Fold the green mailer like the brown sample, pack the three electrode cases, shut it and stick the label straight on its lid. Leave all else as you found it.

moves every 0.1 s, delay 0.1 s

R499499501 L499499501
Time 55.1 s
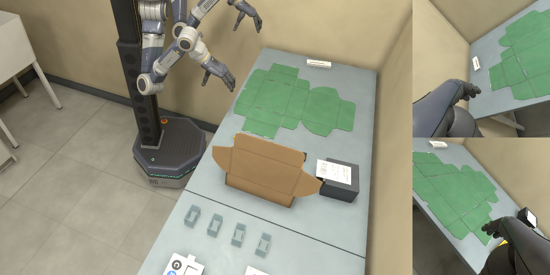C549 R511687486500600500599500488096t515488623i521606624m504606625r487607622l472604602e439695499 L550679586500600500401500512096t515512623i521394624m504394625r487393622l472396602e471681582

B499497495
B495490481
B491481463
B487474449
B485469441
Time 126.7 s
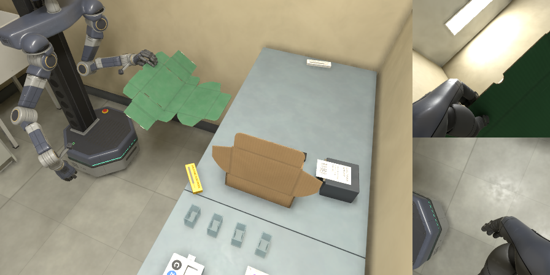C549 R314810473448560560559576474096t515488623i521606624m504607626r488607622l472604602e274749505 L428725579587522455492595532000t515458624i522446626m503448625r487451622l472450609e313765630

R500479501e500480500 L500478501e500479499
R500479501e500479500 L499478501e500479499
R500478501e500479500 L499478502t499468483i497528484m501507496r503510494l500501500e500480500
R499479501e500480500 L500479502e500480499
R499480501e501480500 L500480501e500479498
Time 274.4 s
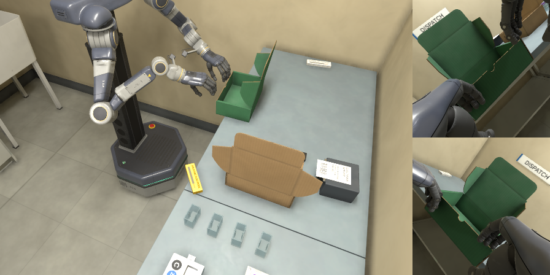C549 R498707497541591500591459498045t515517624i521577625m504578625r488578622l473580609e391708467 L516718537531591472432542560046t515484624i521422625m504422626r488422622l473420609e473705643

R506525497
L500500500
hold
R498500501
hold
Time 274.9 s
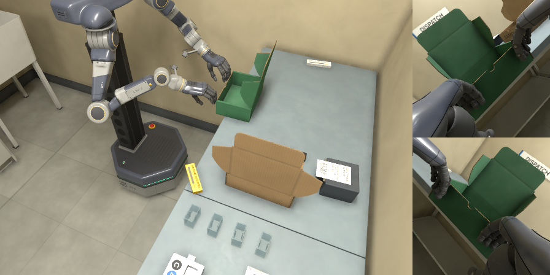C549 R500718497542591499591458497046t515516624i521577625m504578625r488578622l473580609e386711473 L516718537531591472432542560046t515484624i521422625m504422626r488422622l473420609e473705643

hold
R499499501
R497498502 L498499501
hold
hold
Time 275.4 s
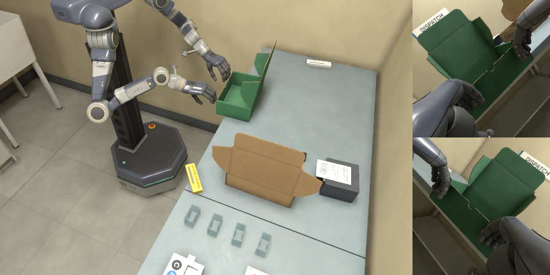C549 R500718497542591499591458497046t515516624i521577625m504578625r488578622l473580609e386711473 L516718538531591472432542560046t515484624i521422625m504422626r488422622l473420609e473705643

hold
R489484498499499512500t500499500r500501500e524485474
R482469493497498524500t500498500i500501500m500501500l500501500e549465450
R492467478495497527500
R504473460494497526500i500502500m500502500r500502500l500502500
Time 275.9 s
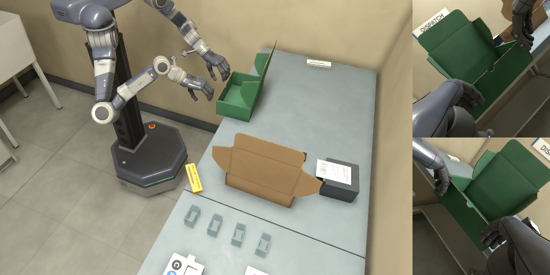C549 R495710494521598496598479501048t515515624i521578625m504578625r488579622l473581609e396704462 L516717537531591472432542560046t515484624i521422625m504422626r488422622l473420609e473705643

R507478451495496524500t500499500
R504484448495496521500t500498500i500502500
R499490446495495517500m500501500
R495495445495495513500m500501500r500501500l500501500e501474488
R492499445495495509500i500501500m500501500e494480490
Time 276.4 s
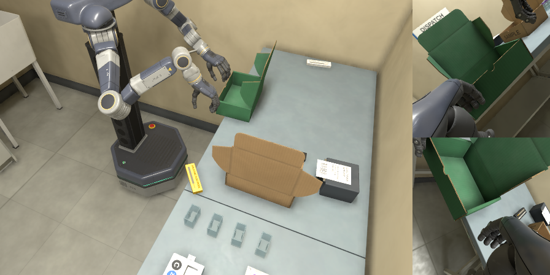C549 R496701465482597485598520509052t515513624i521580625m504580625r488580622l473582610e414679446 L516718538531591472432542560046t515484624i521422625m504422626r488422622l473420609e472705643

R489501446495495506500t500499500i500501500m500501500l500501500
R487503446496495502500r500501500
R485505446496495498500
R484507447497495494500e475505499
R484507448498496491500e474508501
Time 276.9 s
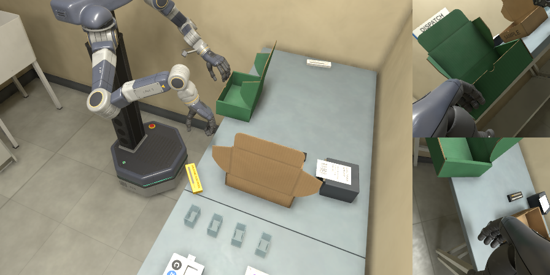C549 R490703434479595475595526516054t515512624i521581625m504581625r488582622l473584609e407674443 L516718537531591472432542560046t515484624i521422625m504422626r488422622l473420609e472706643

R484508447499496488500e476512504
R485511447500495486500e481514506
R490514448501495484500e490514507
R495515452501496484500e499511505
R498510471500498490500
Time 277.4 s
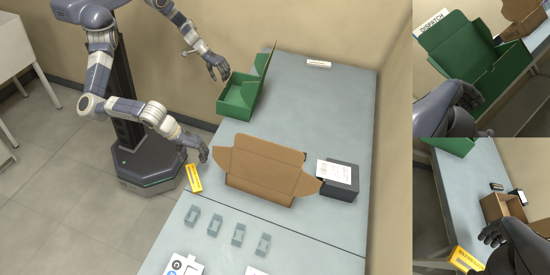C549 R486710402508597477597497525054t515512624i521581625m504581625r488582622l473584609e395681445 L516718537531591472432542560046t515484624i521422625m504422626r488422622l473420609e472705643

hold
R501498502
hold
R500500502
R501509503499499501500
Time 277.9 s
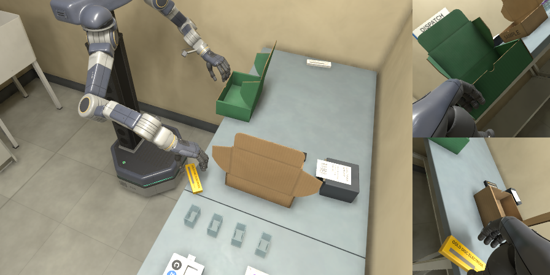C549 R486711399511597477597495525054t515512624i521581625m504581625r488582622l473584609e396682445 L516718537531591472432542560046t515484624i521422625m504422626r488422622l473420609e472705643

R502519504
R501521503499499500500
R500518502
R499513502
R499509501
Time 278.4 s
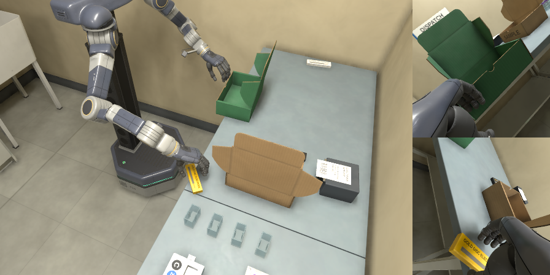C549 R487721400511596476596496527054t515512624i521581625m504581625r488582622l473584609e396686447 L516718537531591472432542560046t515484624i521422625m504422626r488422622l473420609e472705643

hold
hold
Rt500505500i500496500m500496500r500496500l500497500
Rt500512500i500488500m500488500r500488500l500489500
Rt500512500i500488500m500488500r500488500
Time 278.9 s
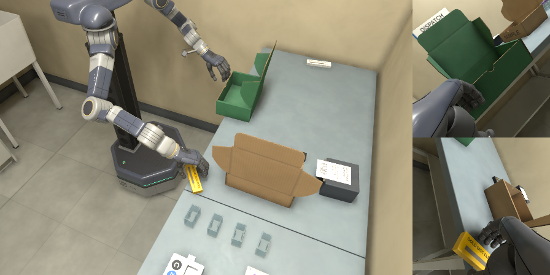C549 R486723400511596475596496527049t515515624i521579625m504579625r488580622l473582610e396687448 L516718537531591472432542560046t515484624i521422625m504422626r488422622l473420609e472705643

Rt500511500i500488500m500488500r500488500l500490500
Rt500501500i500498500m500498500r500495500l500496500
Rt501508498i500496499m500498499r500496500l500495500
Rt502518495i499492498m500497498
Rt502526492i499488496m500494497
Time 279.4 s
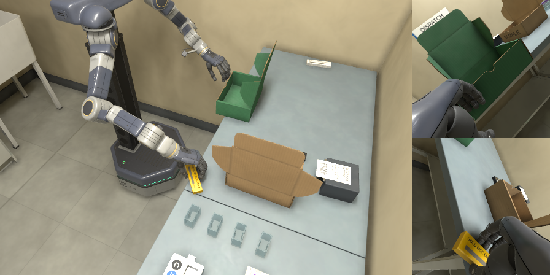C549 R486723400511596475596496527032t515522624i521570626m504570626r488566622l473569610e396687448 L516718537531591472432542560046t515484624i521422625m504422626r488422622l473420609e472705643

Rt502523493i499487496m500493497
R500495502t502524493i500484496m500490497r500496499l500497500
R500491502t501523493
R499484501
R499478501t501524493
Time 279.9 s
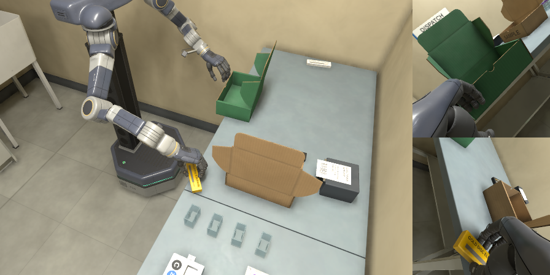C549 R486720400511596476596496527030t516524624i521569626m503569625r488565622l473565610e396687448 L516718537531591472432542560046t515484624i521422625m504422626r488422622l473420609e472705643

R500472501e500486492
R500472501
R499482501
R500493502
hold
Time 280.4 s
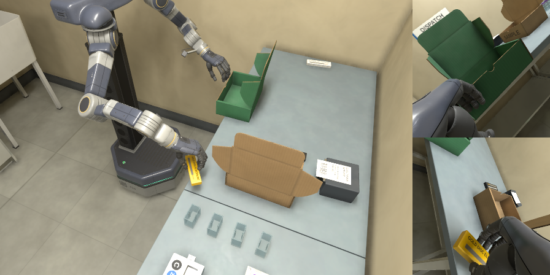C549 R486709400511596475596496527030t516524624i521569626m503569625r488565622l473565610e396681445 L516718537531591472432542560046t515484624i521422625m504422626r488422622l473420609e473706643

hold
Rt500525493m501492498
hold
R499498502
hold
hold
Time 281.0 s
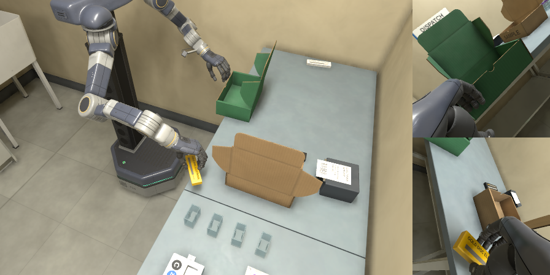C549 R487709400511596476596496527031t515524624i521569626m504569626r488565622l473565610e396681445 L516718537531591472432542560046t515484624i521422625m504422626r488422622l473420609e473706643

hold
R502492522500501499500
R504486544499502497500
R502489553496505492500e478526517
R500495555494509487500e473537528
